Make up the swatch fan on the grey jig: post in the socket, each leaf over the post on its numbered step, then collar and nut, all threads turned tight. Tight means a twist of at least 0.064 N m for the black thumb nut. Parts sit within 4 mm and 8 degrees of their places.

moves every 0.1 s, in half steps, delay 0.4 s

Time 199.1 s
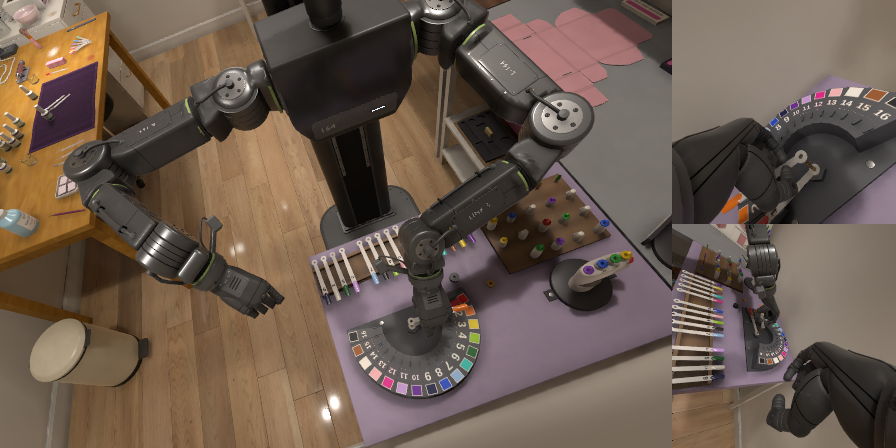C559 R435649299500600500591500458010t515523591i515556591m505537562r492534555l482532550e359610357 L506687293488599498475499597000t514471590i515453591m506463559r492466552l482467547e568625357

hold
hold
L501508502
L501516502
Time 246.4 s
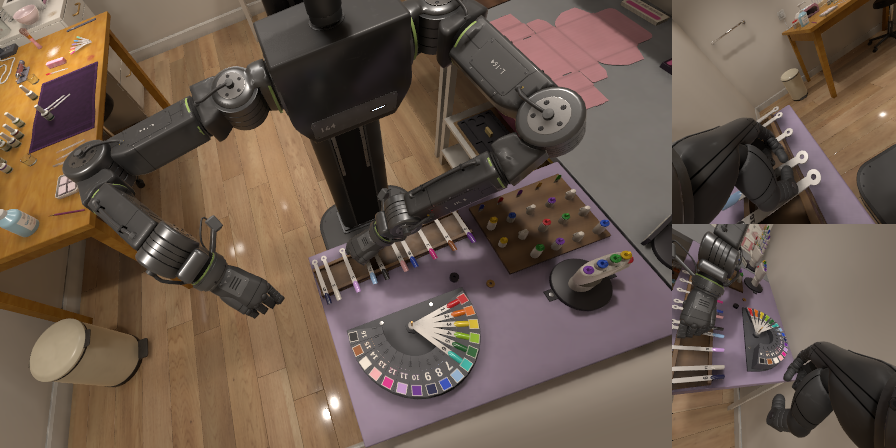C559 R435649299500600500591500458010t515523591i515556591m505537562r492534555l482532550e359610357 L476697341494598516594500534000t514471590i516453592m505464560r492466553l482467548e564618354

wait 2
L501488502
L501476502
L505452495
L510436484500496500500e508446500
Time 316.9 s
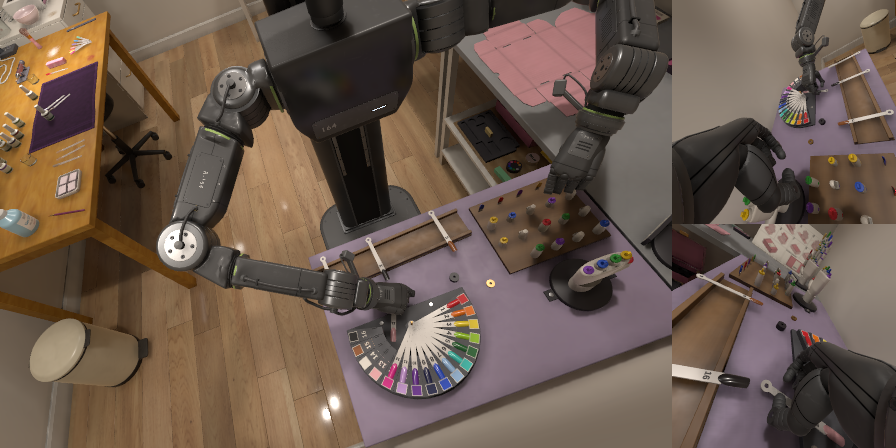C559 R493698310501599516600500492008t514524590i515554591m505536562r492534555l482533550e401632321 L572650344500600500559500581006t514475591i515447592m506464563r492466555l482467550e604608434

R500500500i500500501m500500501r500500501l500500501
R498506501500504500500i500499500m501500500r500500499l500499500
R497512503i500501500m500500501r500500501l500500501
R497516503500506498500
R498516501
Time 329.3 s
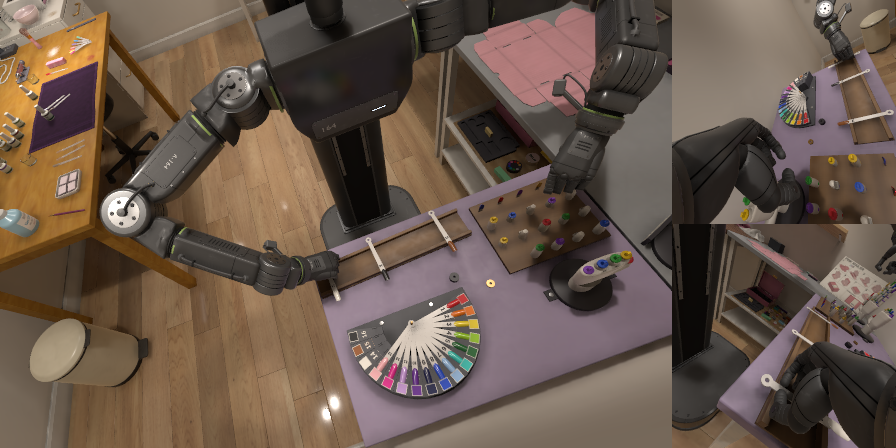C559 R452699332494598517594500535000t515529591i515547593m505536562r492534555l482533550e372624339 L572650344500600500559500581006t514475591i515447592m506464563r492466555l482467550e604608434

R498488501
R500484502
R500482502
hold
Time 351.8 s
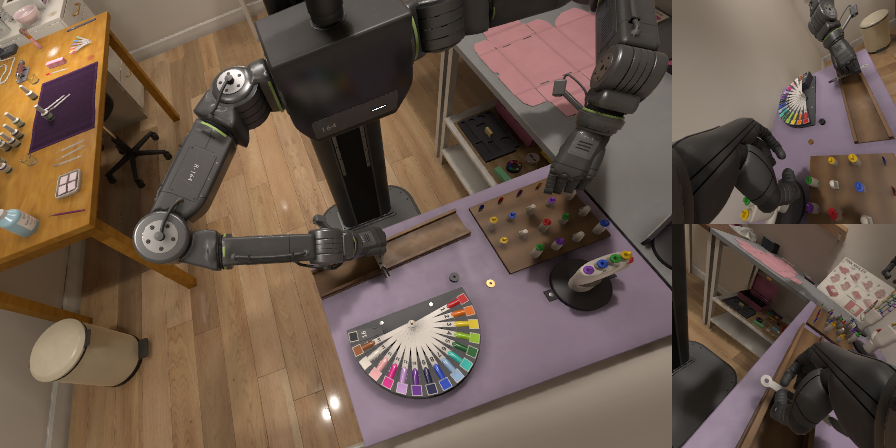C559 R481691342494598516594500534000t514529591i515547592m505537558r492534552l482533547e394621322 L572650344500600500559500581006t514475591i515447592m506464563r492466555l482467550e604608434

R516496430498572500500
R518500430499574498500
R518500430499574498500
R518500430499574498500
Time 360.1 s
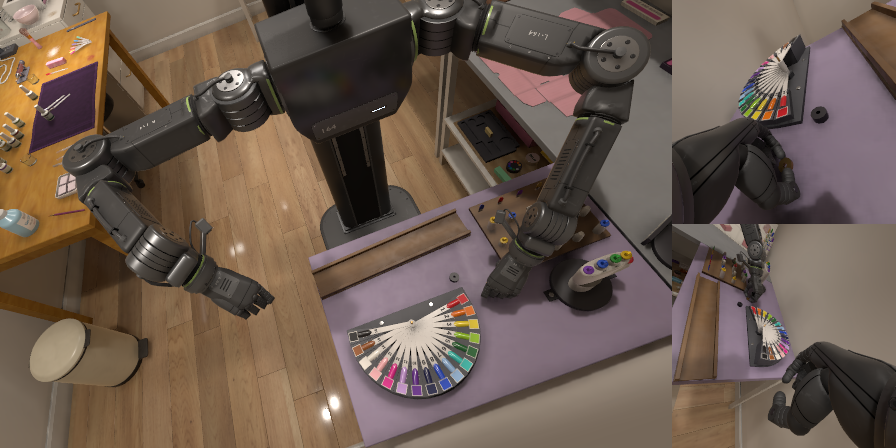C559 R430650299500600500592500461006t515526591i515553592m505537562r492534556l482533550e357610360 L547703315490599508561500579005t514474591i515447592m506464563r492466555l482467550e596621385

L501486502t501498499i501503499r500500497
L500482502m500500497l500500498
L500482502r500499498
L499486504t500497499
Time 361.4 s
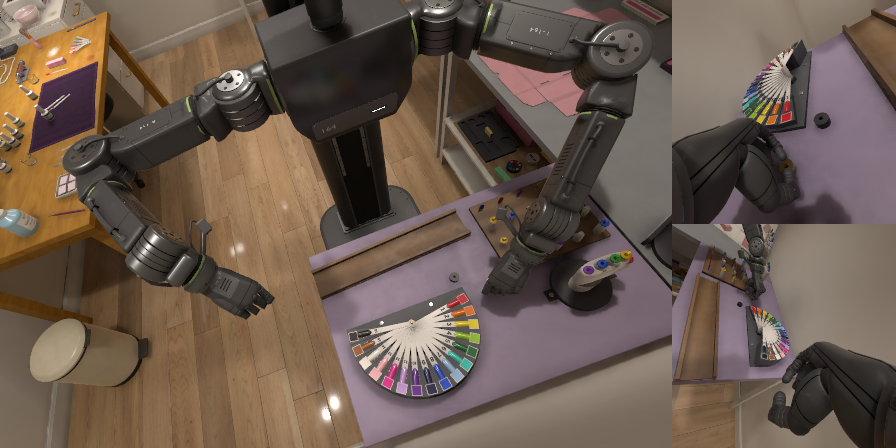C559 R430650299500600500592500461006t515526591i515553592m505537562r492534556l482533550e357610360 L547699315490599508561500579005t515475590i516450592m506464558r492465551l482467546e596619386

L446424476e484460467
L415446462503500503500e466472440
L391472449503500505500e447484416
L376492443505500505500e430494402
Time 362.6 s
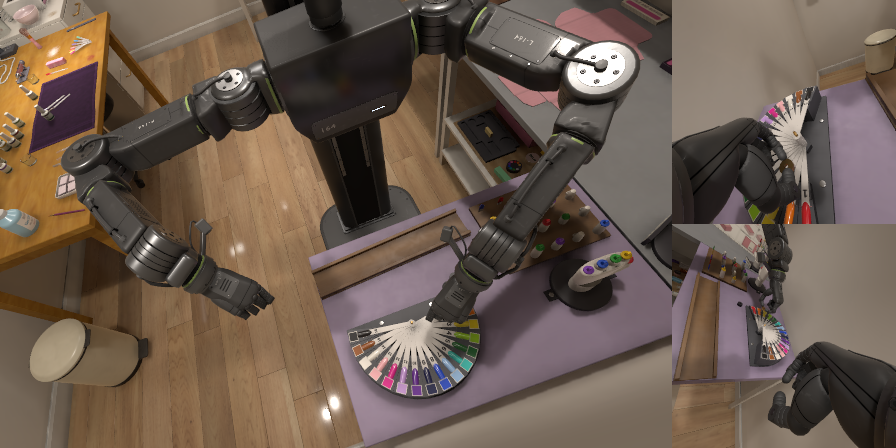C559 R430650299500600500592500461006t515526591i515553592m505537562r492534556l482533550e357609360 L510683297487598512561499579005t515475590i516450592m506464558r492465551l482467546e574611360

hold
hold
hold
L501500502
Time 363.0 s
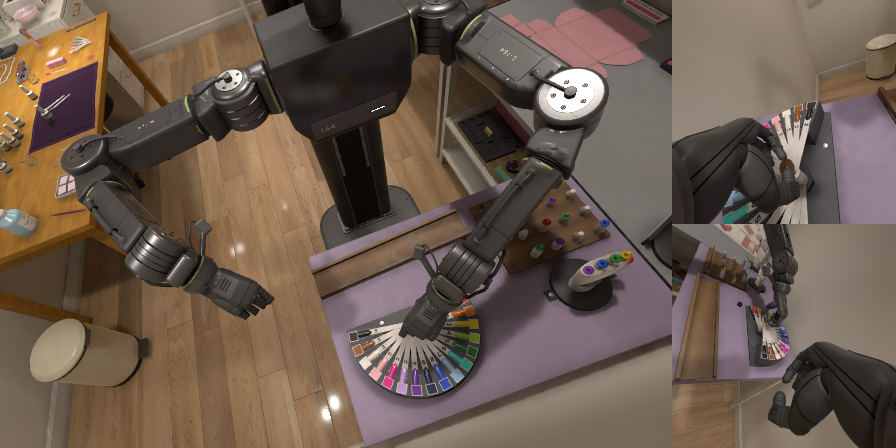C559 R430650299500600500592500461006t515526591i515553592m505537562r492534556l482533550e357609360 L501685292485598513561499579005t515475590i516450592m506464558r492465551l482467546e569613356

L501502502
L501504502
L501506502
L501508502
L501508502
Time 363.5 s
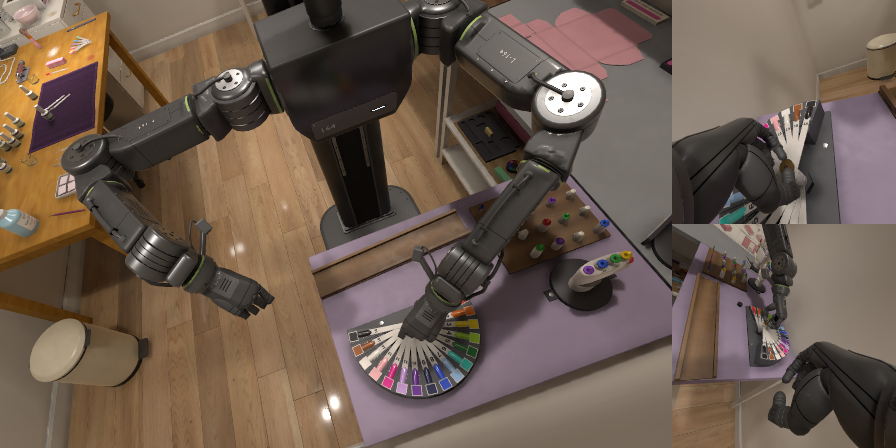C559 R430650299500600500592500461006t515526591i515553592m505537562r492534556l482533550e357609360 L501686292485598513561499579005t515475590i516450592m506464558r492465551l482467546e568614356

hold
hold
hold
L501502502
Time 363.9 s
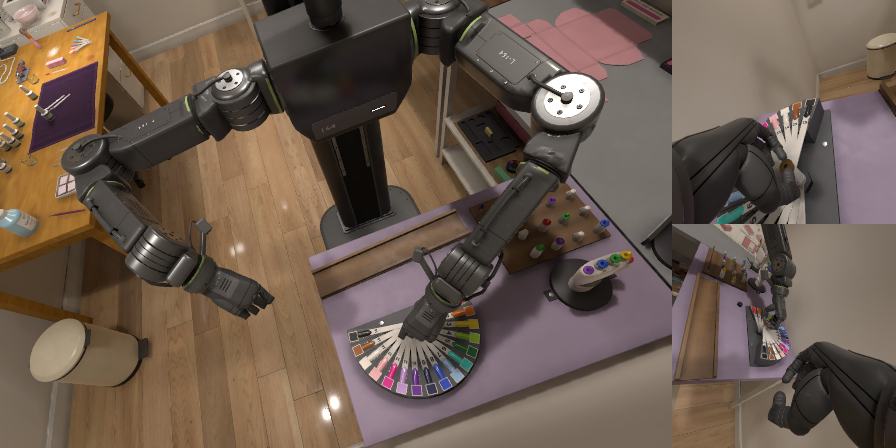C559 R430650299500600500592500461006t515526591i515553592m505537562r492534556l482533550e357609360 L501687292485598513561499579005t515475590i516450592m506464558r492465551l482467546e568615356

L501506502
L501508504
L501508504t501498499i500502499
Lt500499500i500501500
Lt500501500i500499500
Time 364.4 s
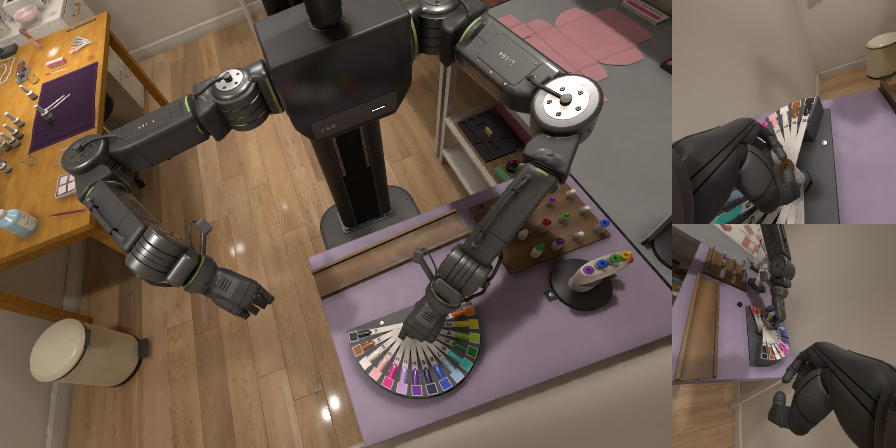C559 R430650299500600500592500461006t515526591i515553592m505537562r492534556l482533550e357609360 L501688292485598513561499579005t515475590i516450592m506464558r492465551l482467546e568616356

Lt500502500i500498500
Lt500503500i500497500
Lt499503500i499494500m500500502r500500502l500500501
Lm500500503l500500503
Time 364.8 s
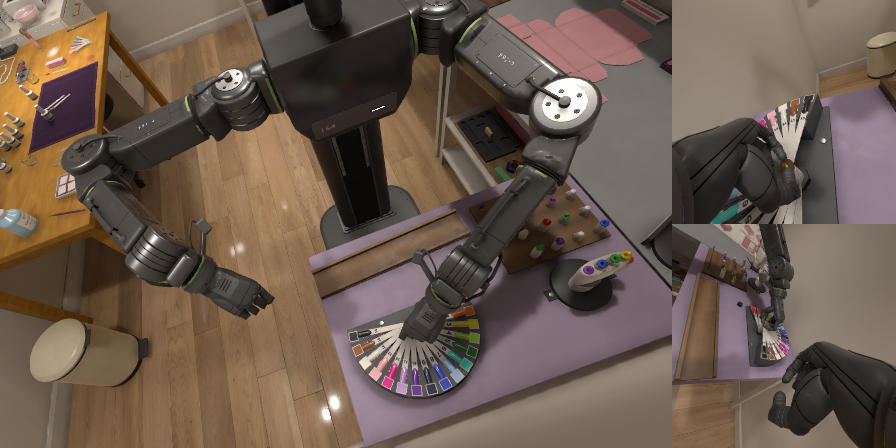C559 R430650299500600500592500461006t515526591i515553592m505537562r492534556l482533550e357609360 L501690292485598513561499579005t515475590i515450592m506464558r492465551l482467546e568617356

Li499497500m500500503
L501496502m500500502r500500502l501501502
L500490502l501500501
L500478502m500500501
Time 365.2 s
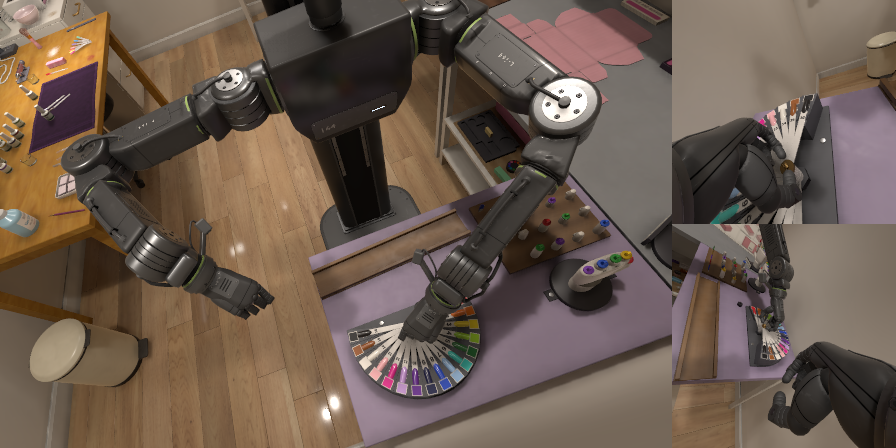C559 R430650299500600500592500461006t515526591i515553592m505537562r492534556l482533550e357609360 L501690292485598513561499579010t515477590i515446592m506464558r492465552l482467546e568617356

L501462502r500501501l500500501
L501452502
L501452502e506472501
L501464504e505476503
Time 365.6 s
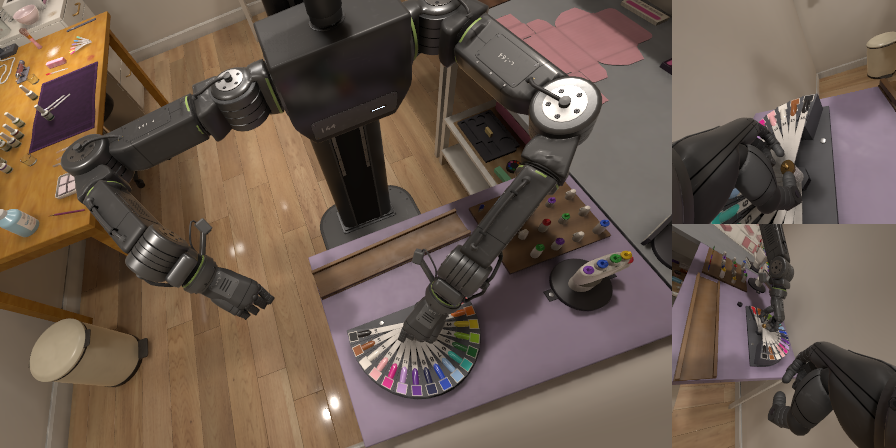C559 R430650299500600500592500461006t515526591i515553592m505537562r492534556l482533550e357609360 L501689292485598513561499579012t514478590i514443592m506464562r492466554l482467549e568616356

L501478502e500482500
Le500492500
hold
R501498502
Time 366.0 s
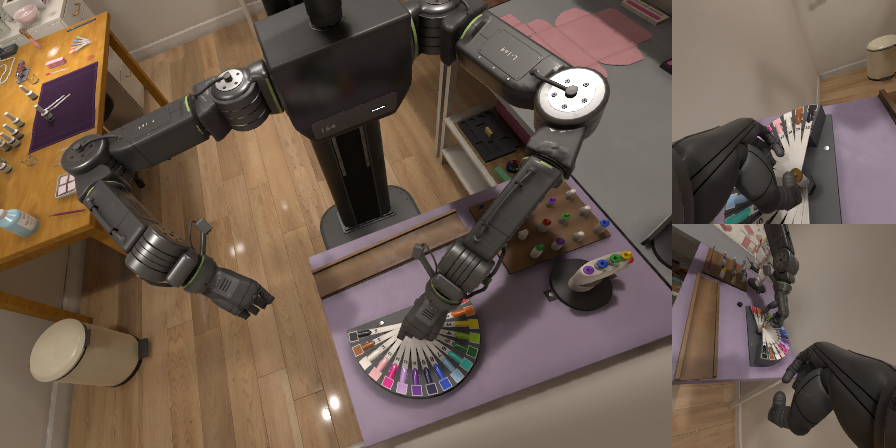C559 R430650299500600500592500461006t515526591i515553592m505537562r492534556l482533550e357609360 L501682292485598513561499579012t514478590i514443592m506464562r492466555l482467550e569612356

hold
hold
Lt501502504i500496505m499500504
Lt501510511i500486512m499497519
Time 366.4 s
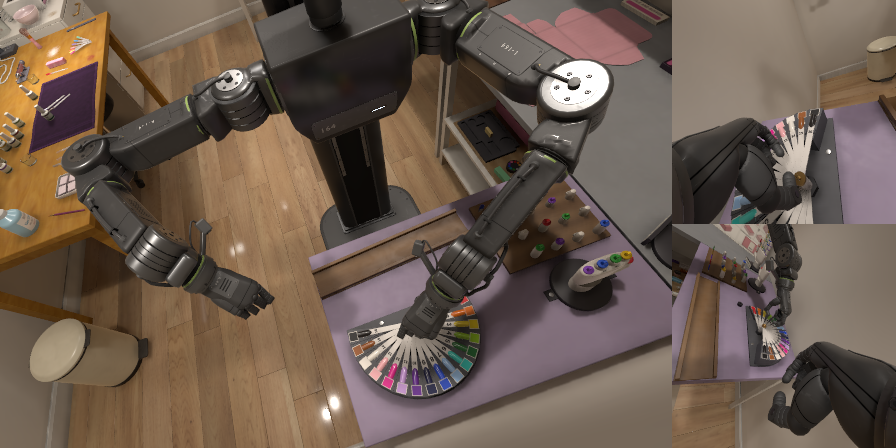C559 R430650299500600500592500461006t515526591i515553592m505537562r492534556l482533550e357610360 L501680292485598513561499579012t514478590i514443592m506464562r492466555l482467550e569610356

Lt500522513i501475512m499479535
Lt501527509i505477507m500458536
Lt499521502i505483500m500452522
Lt498511499i504492499m501469507
Lt498505499m501484501
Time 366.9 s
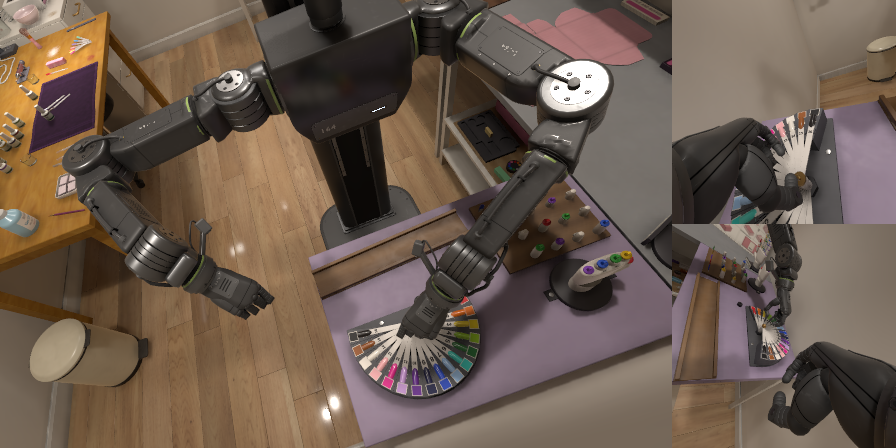C559 R430650299500600500592500461006t515526591i515553592m505537562r492534556l482533550e357610360 L501680292485598513561499579018t514482595i514437598m505464569r492466555l482467550e569610356

Lm501494500
hold
L501498504
L506498508498504500500t500495501i500503501m500502500r500500499l500500499
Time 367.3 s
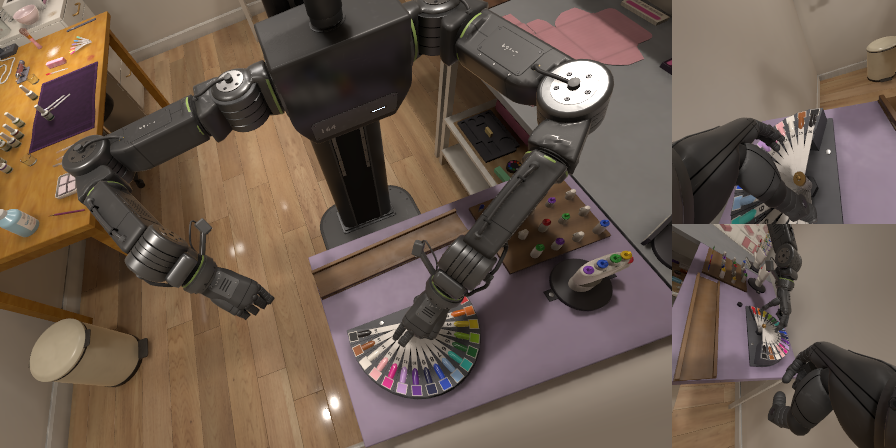C559 R430650299500600500592500461006t515526591i515553592m505537562r492534556l482533550e357610360 L501680292485598513561499579080t513509604i519411604m505415605r492466555l482467550e569610356

L513500516496510499500t500498501i500502501m500502500r500500501l501500500
L524504527494520499500t500496501i500504501m500505500
L537508541493530496500t500494501m500501500r500499500
L552514555491542496500t500493501m500501500r500500498l500500498
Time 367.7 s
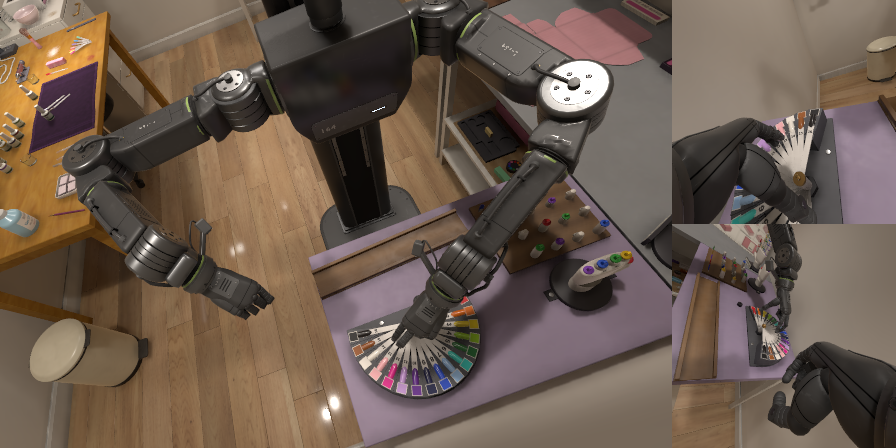C559 R430650299500600500592500461006t515526591i515553592m505537562r492534556l482533550e357610360 L501680292485598513561499579080t513510603i520411604m505411605r492466555l482467550e569610356

L565518568489552493500t500495500i501501499m500504500r500500499l499500500
L575520579487560493500t500493500i501505499m500510500r500500501
L578520584486564492500t500490500i501505499m500512500r500500501l500500501e562528565
L577520584486564492500t500490500i500504498m500512500e552524561
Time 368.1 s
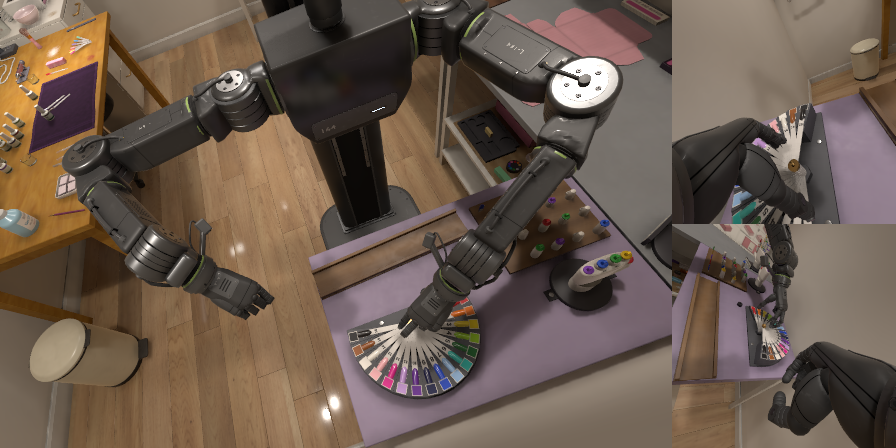C559 R430650299500600500592500461006t515526591i515553592m505537562r492534556l482533550e357610360 L505681297488599511571501570075t513504605i519418606m505414605r492466555l483467550e574612359

L573524579487560493500t500490500i500506499m500512500e543522557
L558536563491548496500t500491500i500510500m500512500e528526542
L539546541495532497500t500497500i500512500m500505500e514528526
L521546524499518498500t500498500i500505500m500504500e502522509
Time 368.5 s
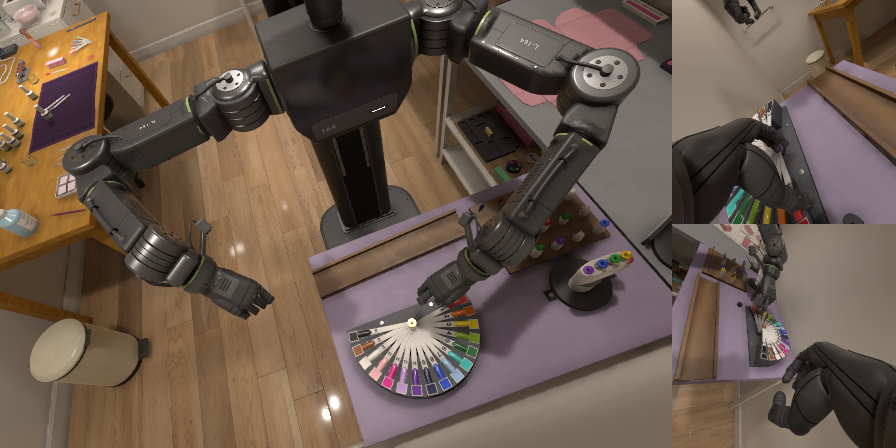C559 R430650299500600500592500461006t515526591i515553592m505537562r492534556l482533550e357609360 L520685312497600504593502537054t513493605i520425606m505427605r492466555l482467550e587618372

L508536510t500497500i500505500
L503520503t500496499i500502499m500503499r500500499l500500499
Lt500499500i500502500m500501500r499500500l501500500
Lt500499500i500501500r500500501
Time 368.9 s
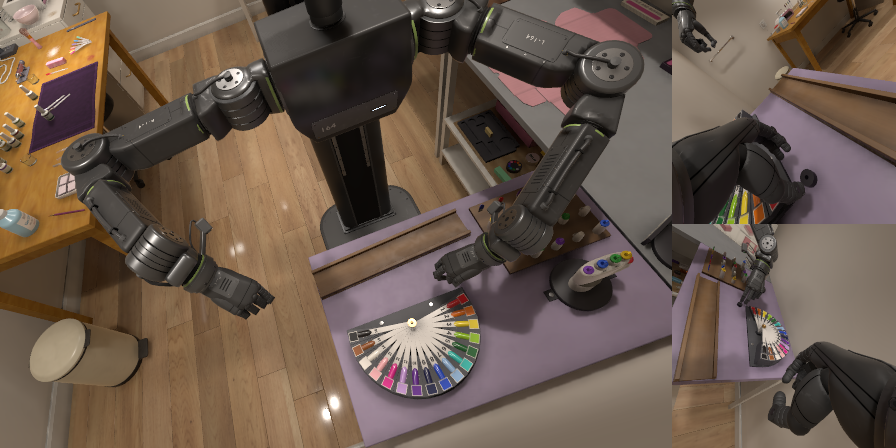C559 R430650299500600500592500461006t515526591i515553592m505537562r492534556l482533550e357609360 L527691320499600500599501515037t513486605i520435606m505436605r492466555l482467550e591622378

Lr500500501
hold
L500500502
L500510502
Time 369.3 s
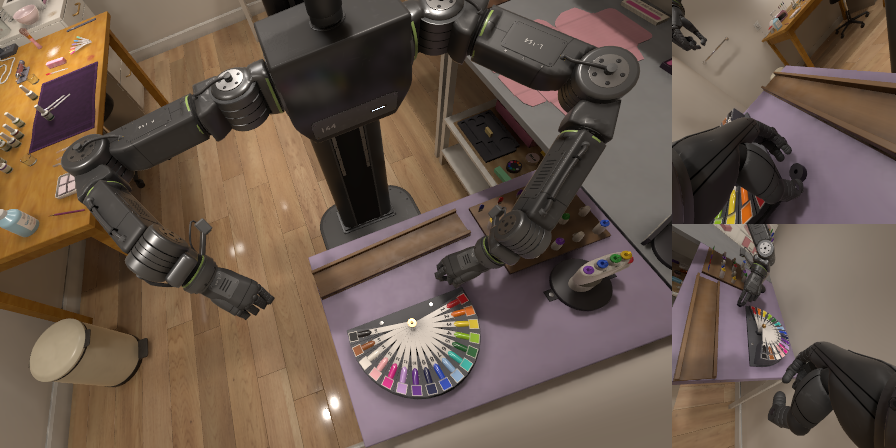C559 R430650299500600500592500461006t515526591i515553592m505537562r492534556l482533550e357609360 L528695320500600500599500513032t513483605i520438605m505439605r492466556l483467550e590624378

L502520500
L502526500
L502524500
hold
L501508502
hold
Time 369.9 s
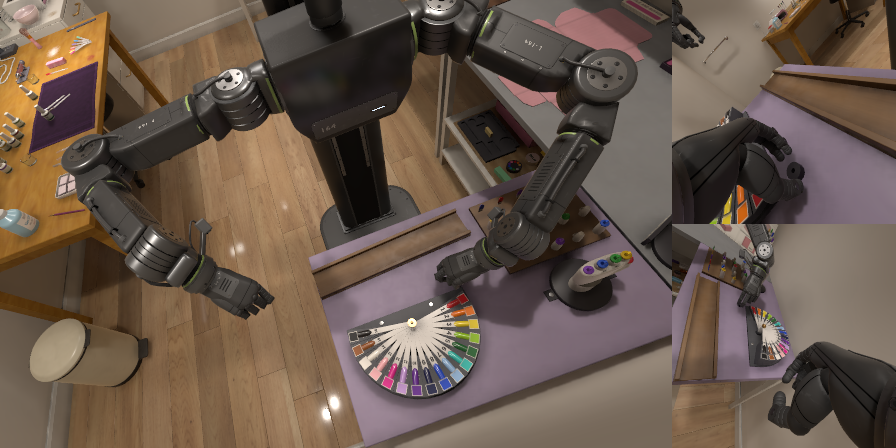C559 R430650299500600500592500461006t515526591i515553592m505537562r492534556l482533550e357609360 L528697320500600500599500513031t513483605i520438605m505439605r492466556l483467550e590625378

Lt500496500i500503500m500503500
Lt500494500i500505500m500505500
Li500505500m500505500
Lt500494500i500505500m500505500
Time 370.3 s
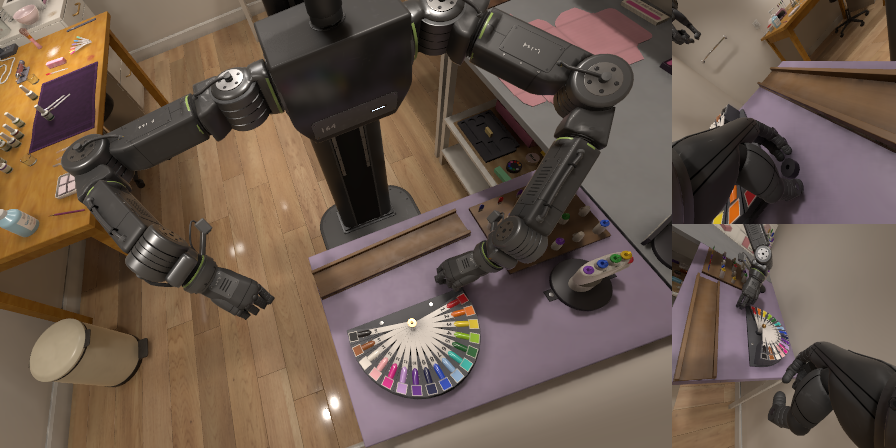C559 R430650299500600500592500461006t515526591i515553592m505537562r492534556l482533550e357609360 L528700320500600500599500513031t513483605i520438605m505439605r492466556l483467550e589627377

Lt500494500i500505500m500505500
Lt500494500i500506500m500506500
Lt500498500i500506500m500501500
L500500502t500495498i500501499m500502499
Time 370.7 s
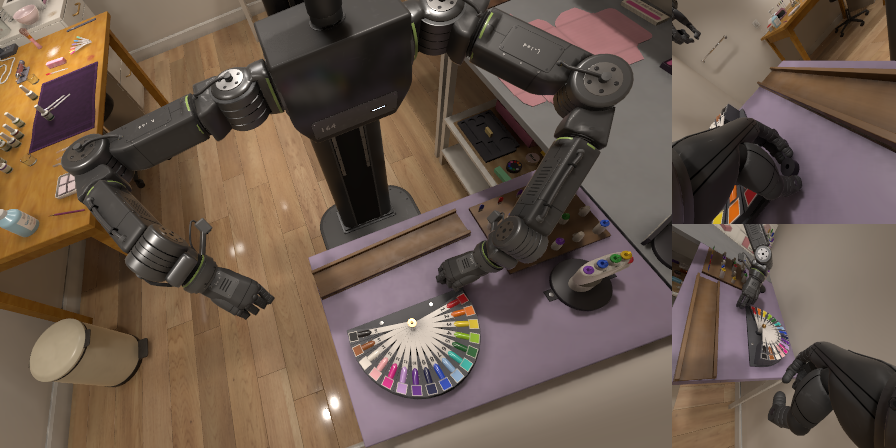C559 R430650299500600500592500461006t515526591i515553592m505537562r492534556l482533550e357609360 L528700320500600500599500513021t513478605i520444605m505444605r492466556l483467550e589627377

Lt500490497i499502499m500504498r500500499l500500499
Lt501485495i499504498m500506497r500500497l500500498
Lt501485496i499506498m500507497
L501492502t501486496r500500497l501500498
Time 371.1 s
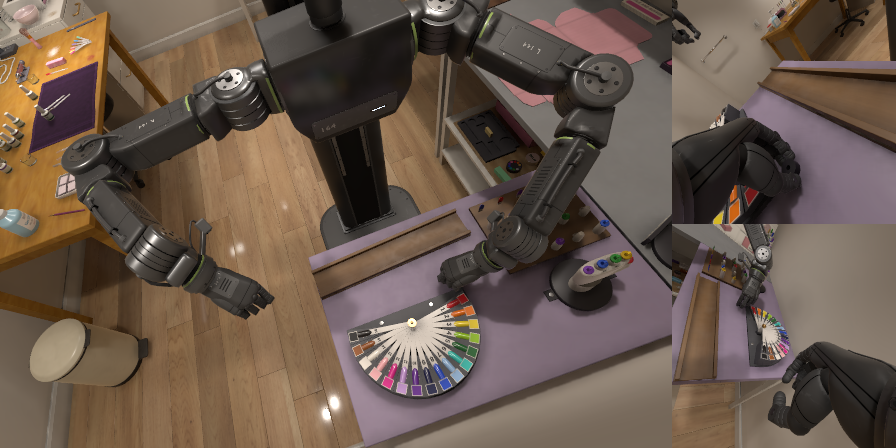C559 R430650299500600500592500461006t515526591i515553592m505537562r492534556l482533550e357609360 L528699320500600500599500513017t513477606i521448606m505446606r492466556l483467550e589627377

L501486502t501487496l501500498
L500480502r500500498
L500482502r500500498l500500498
L500486502
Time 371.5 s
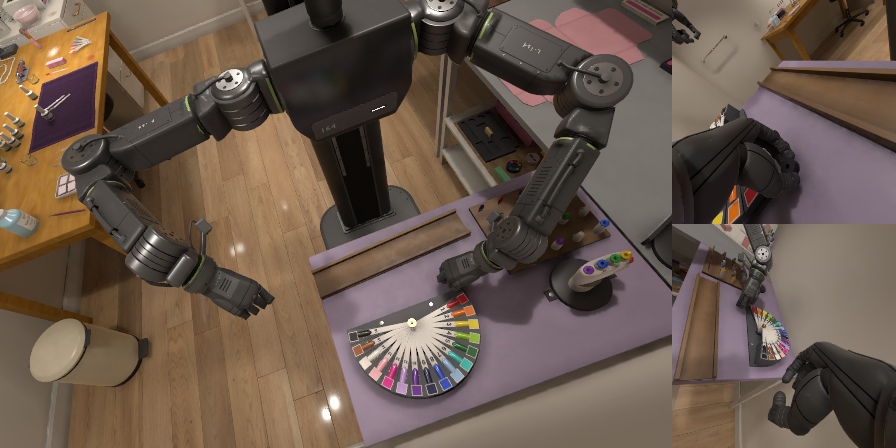C559 R430650299500600500592500461006t515526591i515553592m505537562r492534556l482533550e357609360 L528699320500600500599500513015t513474605i520447605m506447605r492466553l483467548e589627377

Lr500500498l500500498
hold
hold
L501488502t502487496i498506498r500499498l500499499
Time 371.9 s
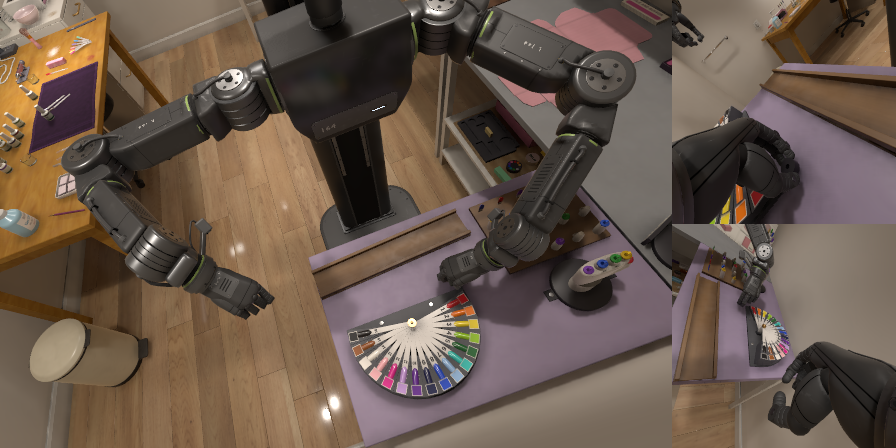C559 R430650299500600500592500461006t515526591i515553592m505537562r492534556l482533550e357609360 L528697320500600500599500513015t513474605i520447605m506447605r492467551l483467546e590626378

L501474502
L500448502498498500500
L498426500498494500500e511460505
L488422491500474502500e510452502
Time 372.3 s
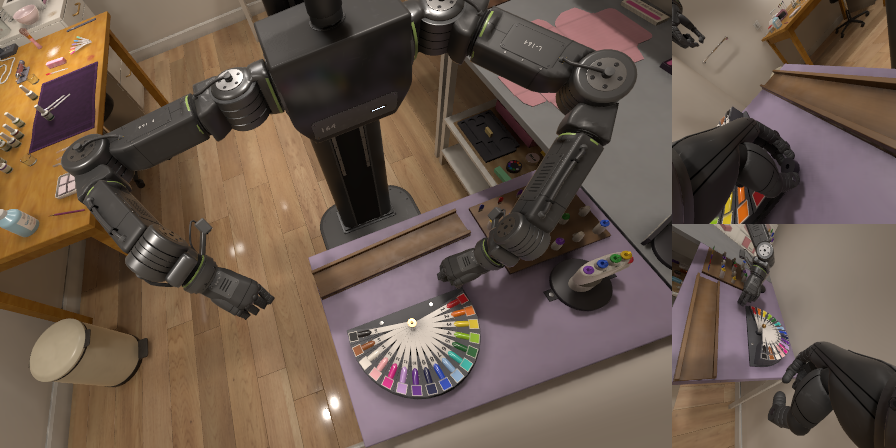C559 R430650299500600500592500461006t515526591i515553592m505537562r492534556l482533550e357609360 L528696320500600500599500513015t513474605i520447605m506447605r492467549l482467544e590625378

L478434480500452502500e505450497
L470460474500434502500r499499499l500499499e497456489
L467480469500428502500e490456481
Re500504498 L467492469500426502500e482464473
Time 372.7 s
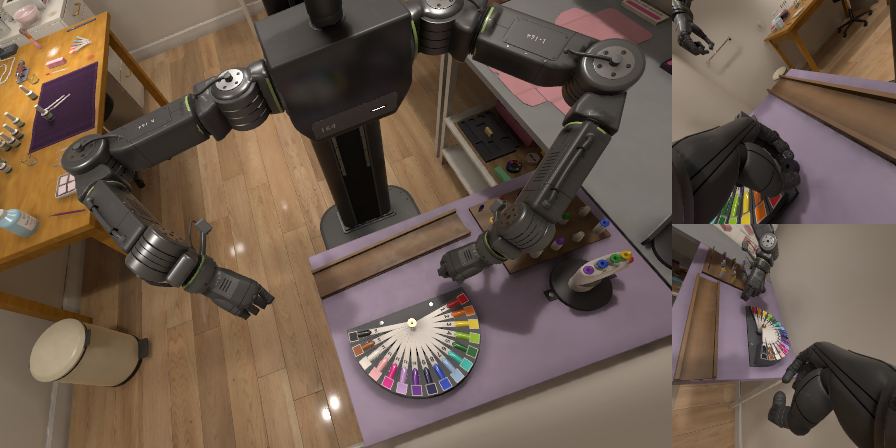C559 R430650299500600500592500461006t515526591i515553592m505537562r492534556l482533550e357609360 L528685319500600499598500518015t513475605i520447605m506447605r492466548l482466544e592619379

L466496471500424502500
L464498470500424502500
L465498468498422501500
L465498466498422501500
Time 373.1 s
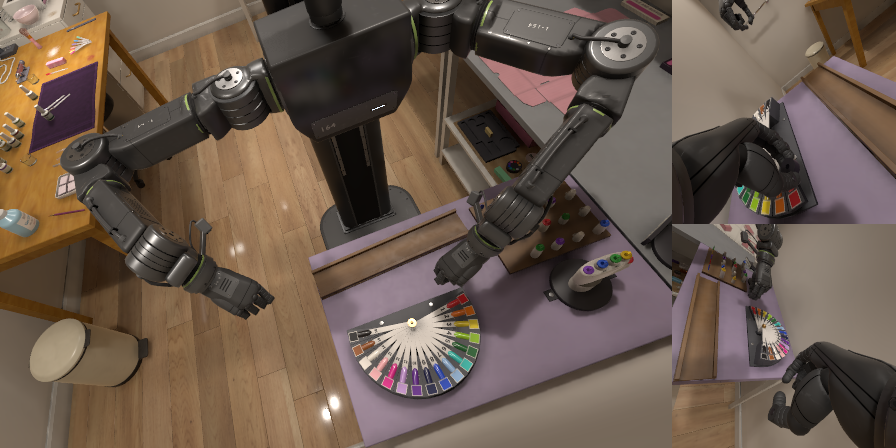C559 R430650299500600500592500461006t515526591i515553592m505537562r492534556l482533550e357609360 L522680314500600500583500556015t513475605i520447605m506447605r491465547l482465543e591611376

L465496466496422501500
L465496466496422501500
L465498466498422501500
L465500466498422501500e430524445
